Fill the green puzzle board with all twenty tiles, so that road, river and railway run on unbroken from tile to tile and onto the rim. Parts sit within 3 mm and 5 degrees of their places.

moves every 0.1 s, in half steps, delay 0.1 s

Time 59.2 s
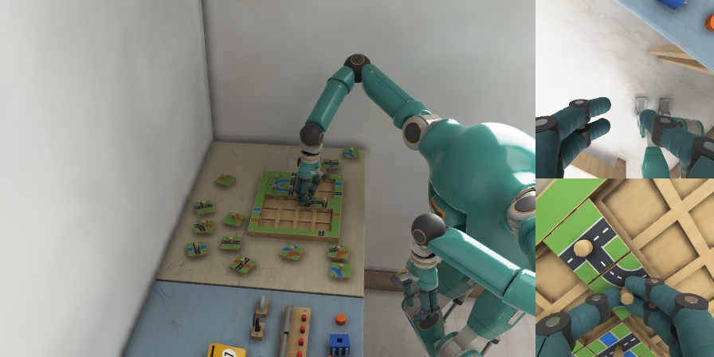C534 R524789655495600500431497428002t500488646i512509647m488507647e567702711 L577763506500600500465500594027t500523645i512479646m488479646e632714455

Rt500496500i500505500m500506500 L466500520
Rt500491500i500511500m500512500 L441500534
R500494500t500490500i500512500m500513500 L419500548
R500476500 L399500558
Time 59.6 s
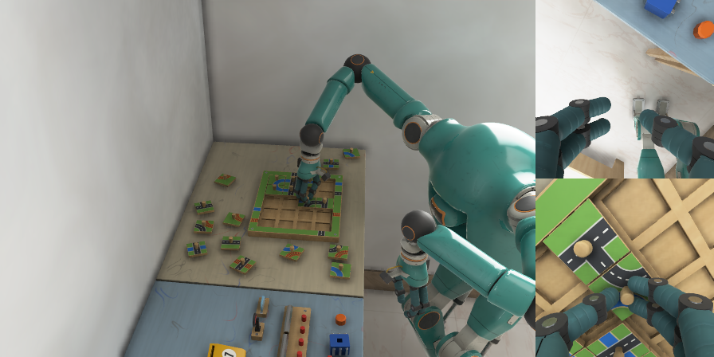C534 R524789655495600500431497428011t500484645i512513646m488512647e567702711 L570763510500600500465500594027t500523645i512479646m488479646e623717458

R500462497i500504500 L389502565e387510561
R503458485501500498500 L385502568502500501500e394484572
R510464465501500496500 L382500568
R520478438499500494500 L383498566
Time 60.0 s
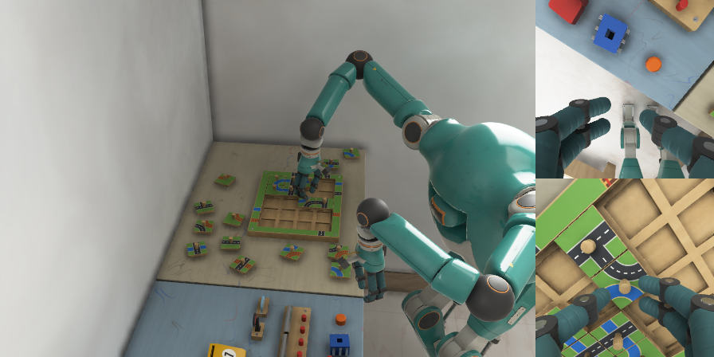C534 R524782653496600501430498428026t500477645i512521646m488521647e567701710 L544763526501600500465500594027t500523645i512479646m488479646e593718475

R529488412 L386500566
R537494391501498496500 L396500558
R544494381501498496500e407620428 L412500550
R548492379e410590403 L437500533
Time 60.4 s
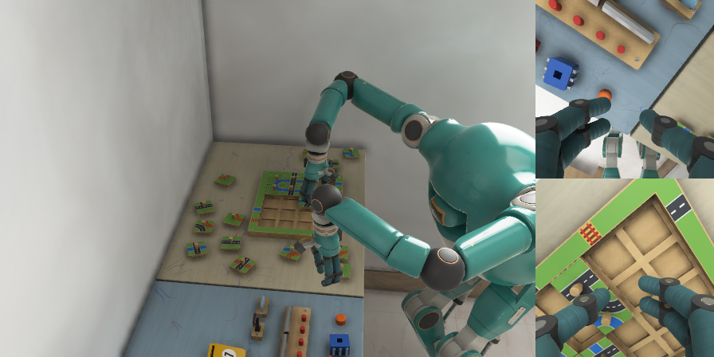C534 R531779633499600500431499428027t500477645i512521646m488522647e550726702 L521763540501600500465500594027t500523645i512479646m488479646e578717496

R552492383e419566387 L463500520
R558492382501500498500e424536379 L483500507
R559492384e433502373
R562492387500500500500e444480369
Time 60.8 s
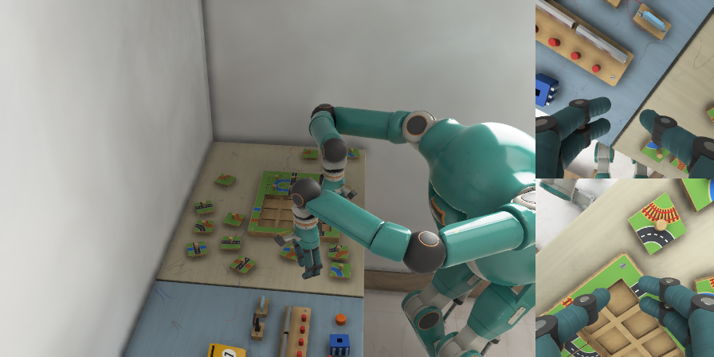C534 R542777608500600500430500428027t500477645i512521646m488522647e534734676 L514763544500600500465500594027t500523645i512479646m488479646e575717501

R565492389e457478368 L500500500
R567492393e471474366
R569494394500500500500e482482364
R572494397
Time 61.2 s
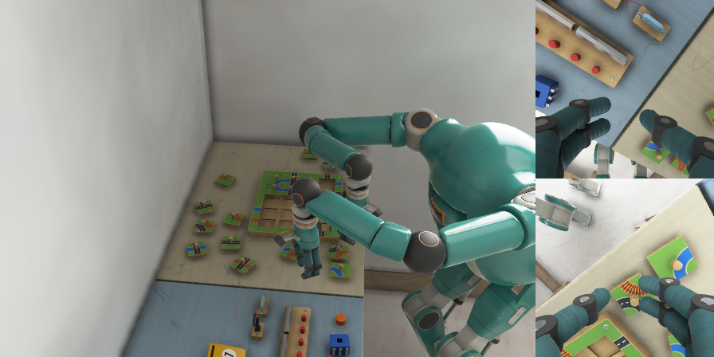C534 R554776587500600500430500428027t500477645i512521646m488522647e527730654 L514763544500600500465500594027t500523645i512479646m488479646e575717501

R575492396e509482364
R578492398e520468369
R580492402e533474376
R574494415
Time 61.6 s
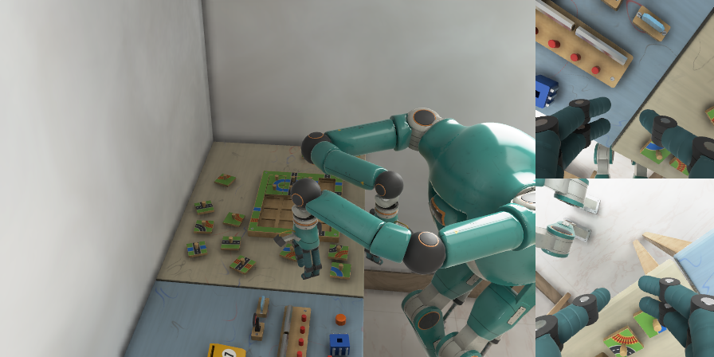C534 R570775564500600501430501428027t500477645i512521646m488522647e528726624 L514763543500600500465500594027t500523645i512479646m488479646e575717501

R564494428
R546498449
R527498470
R511498488
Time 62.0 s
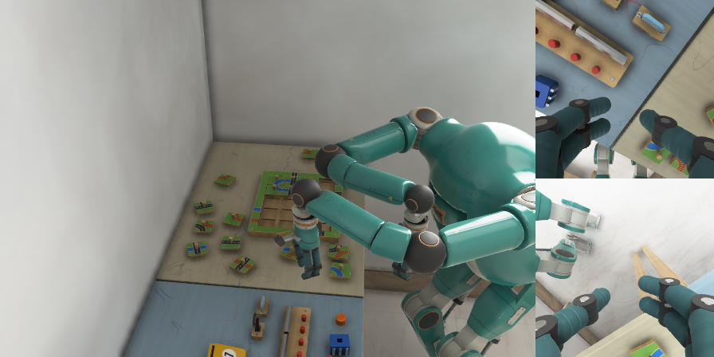C534 R583773548500600501430501428027t500477645i512521646m488522647e536724604 L514763543500600500465500594027t500523645i512479646m488479646e575717501

hold
R500500500
hold
B501499500
B505496496
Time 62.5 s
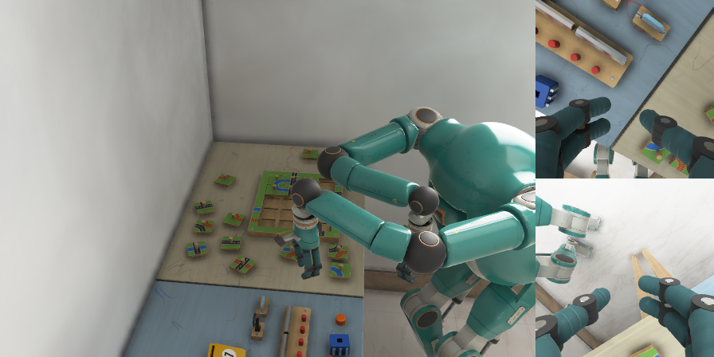C534 R585773546500600500430500428027t500477645i512521646m488522647e537724602 L514763543500600500465500594027t500523645i512479646m488479646e575717501

B513489489
B522481482
R493502503500500500500 B530474476
B536469471
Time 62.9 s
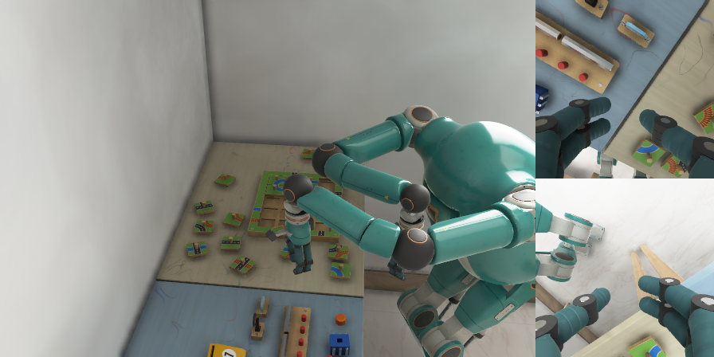C534 R578773550500600500428500430027t500477645i512521646m488522647e531724608 L506763549499600500467500595027t500523645i512479646m488479646e566717505

B538467470
B536467471
B533470473
B527476477
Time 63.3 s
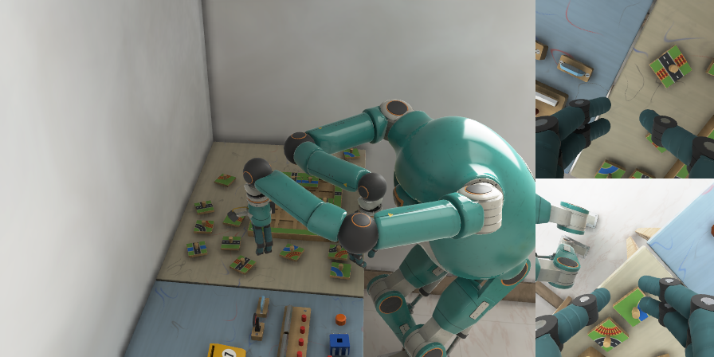C534 R551773567500600500422500438027t500477645i512521646m488522647e509724630 L480763573500600500477500597027t500523645i512479646m488479646e533717525

B520483483
B511491491
R504498498
hold
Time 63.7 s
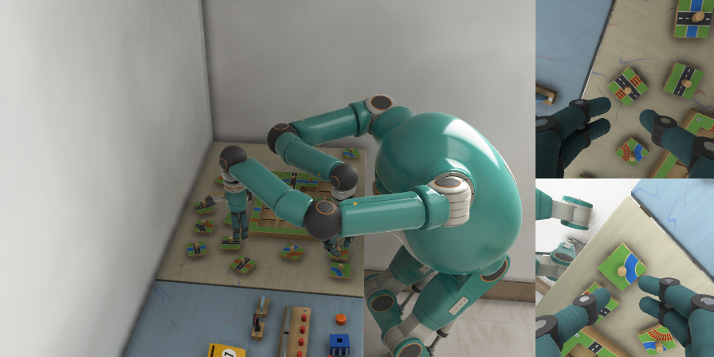C534 R540773575500600500419500441027t500477645i512521646m488522647e503724637 L469763584500600500481500598027t500523645i512479646m488479646e523717531

hold
hold
hold
hold
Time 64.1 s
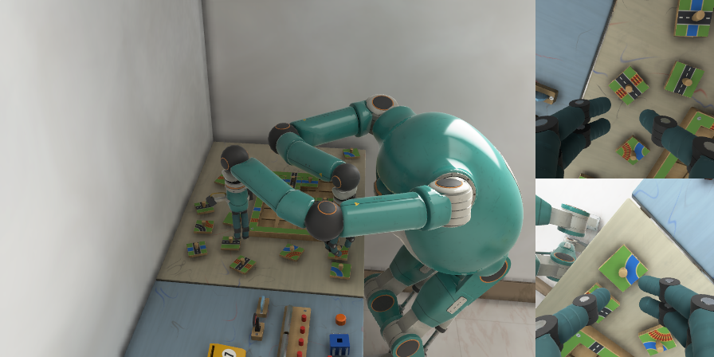C534 R541773574500600500419500441027t500477645i512521646m488522647e504724637 L470763583500600500481500598027t500523645i512479646m488479646e524717531

hold
R503526502 L500516503
R505552504 L501538506
R506558505 L504574508
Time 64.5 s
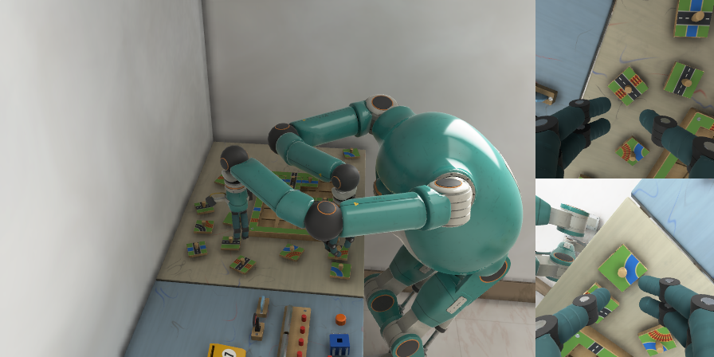C534 R541777574500600501419500441027t500477645i512521646m488522647e504727637 L470765584500600500481500598027t500523645i512479646m488479646e524719531

R506550505 L506596509
R505530504 L504590508
R502510501 L503562507
L503532502
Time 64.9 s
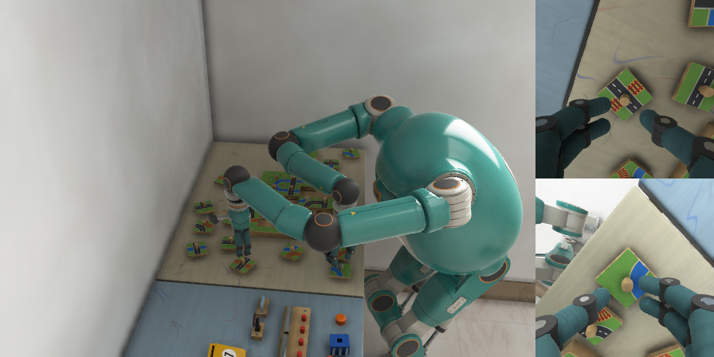C534 R542786575500600501419500441027t500477645i512521646m488522647e504731638 L471781585500600500481500598027t500523645i512479646m488479646e524727531

L502510501
hold
hold
R502512501t500505500i500496500m500495500 L499512502t500496500i500504500m500504500
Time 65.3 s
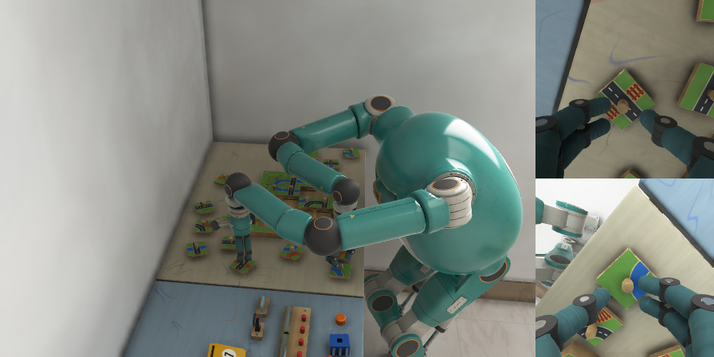C534 R542786575500600500419500441027t500477645i512521646m488522647e504731638 L471786586500600500481500598027t500523645i512479646m488479646e524729531

R500524503 L499524502
R499526502t500505500i500496500m500495500 L499528502t500496500i500504500m500504500
R500520500t500505500i500496500m500495500 L500520500t500496500i500504500m500504500
R500514500t500505500i500496500m500495500 L500512500t500496500i500504500m500504500
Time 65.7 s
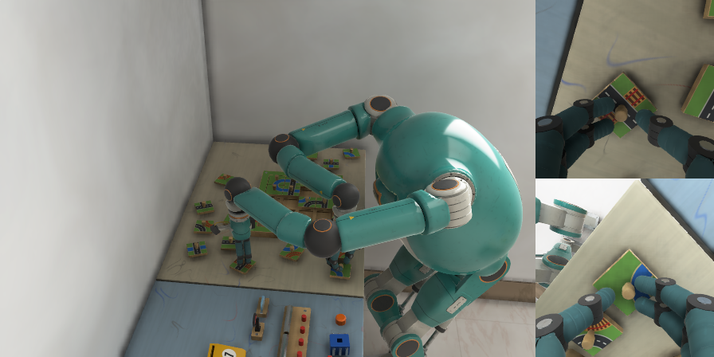C534 R542790575500600500419500441017t500483645i512517646m488517647e504734638 L471790586500600500481500598019t500519645i512483646m488483646e524731531

R500508500t500505500i500496500m500495500 L500508500t500496500i500504500m500504500
Rt500505500i500496500m500495500 L500504500t500496500i500504500m500504500
Rt500505500i500496500m500495500 Lt500496500i500504500m500504500
Rt500505500i500496500m500495500 Lt500496500i500504500m500504500
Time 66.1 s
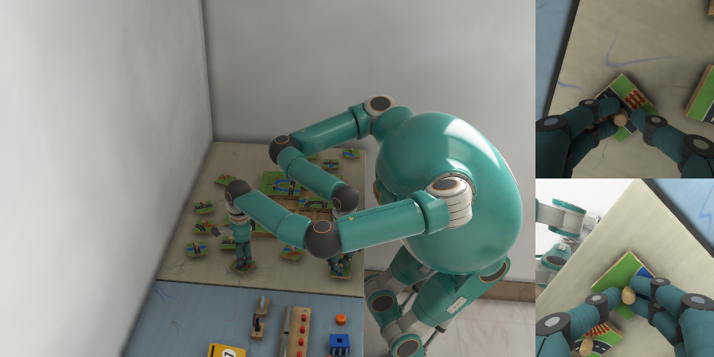C534 R542791575500600500419500441006t500489645i512512646m488511647e504735639 L471791586500600500481500598009t500514645i512487646m488487646e524732532

Rt500499500i500496500m500499500 Lt500496500i500504500m500504500
Rt500502499i500499500m500498499 Lt500496500i500504500m500504500
Lt500499500i500501500m500501500
R500500500t500504499i500499499m500497499 Lt500499499
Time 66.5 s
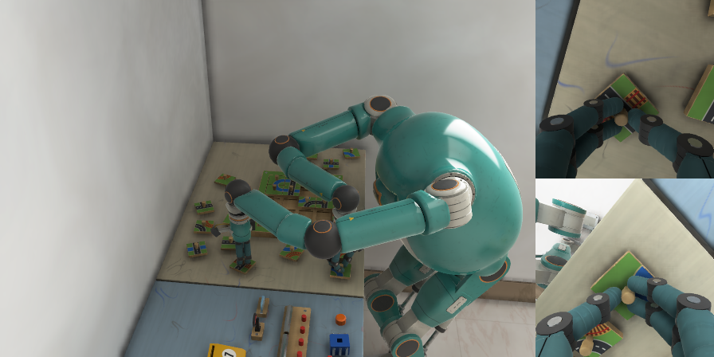C534 R542791575500600500419500441003t500489646i512511647m488509647e504735639 L471791586500600500481500598003t500511646i512490647m488490647e524732531

R500496500
R500484500 Lt500498499m500501499
R499470502500498500500
R492458514500492500500
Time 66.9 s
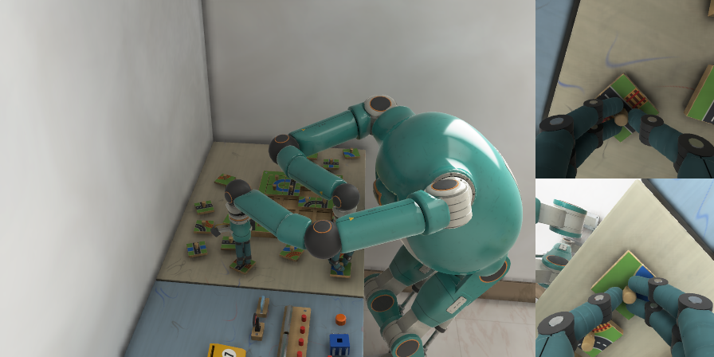C534 R542789575500600500419500441002t500490646i512512647m488508647e504734638 L471791586500600500481500598004t500511645i512490647m488490646e524732531

R482452529500484500500
R466458554500470500500
R454466578500456500500
R444476595501446498500
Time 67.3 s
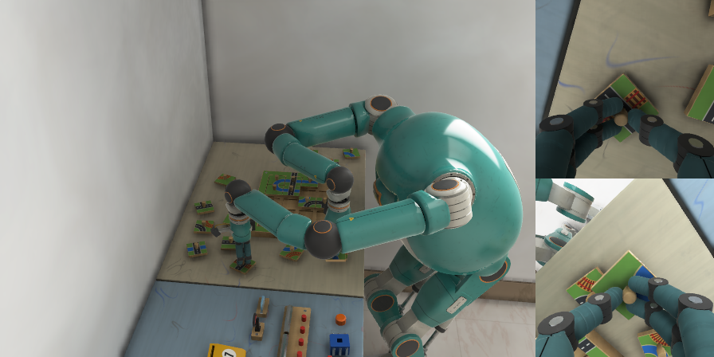C534 R536779587499600500434499425002t500491646i512512647m488508647e500728651 L471791586500600500481500598004t500511645i512490647m488490646e524732531

R440486604501440498500
R436494609500438500500e498486639
R435498611500438500500
R435498611501438498500
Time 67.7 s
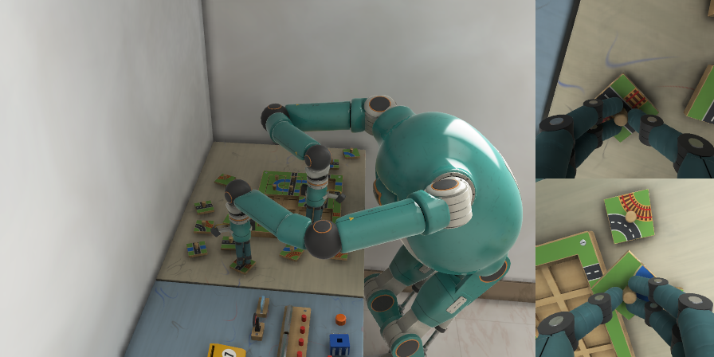C534 R522777610499600499474499404002t500491646i512512647m488508647e500725681 L471791586500600500481500598004t500511645i512490647m488490646e524731531

R436500609501436498500
R435500608500436500500
R435500608500436500500
R435500611500436500500
